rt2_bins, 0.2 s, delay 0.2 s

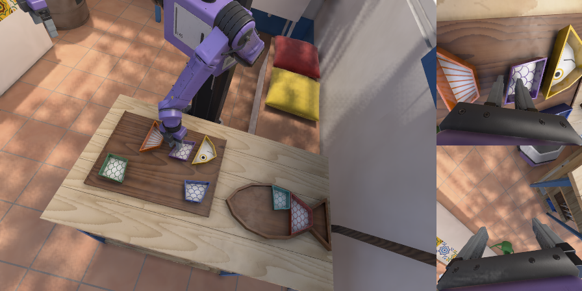R 507 -430 222, 0 0 -100, 0 100 0, 94. L 449 239 42, -3 14 -99, -20 97 14, 26. Base. Camera 808 563 879, -49 -20 -85, -62 76 19

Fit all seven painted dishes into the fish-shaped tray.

0 128 128 128 128 128 128 0 128 128 128 128 128 128 184 128 128 128
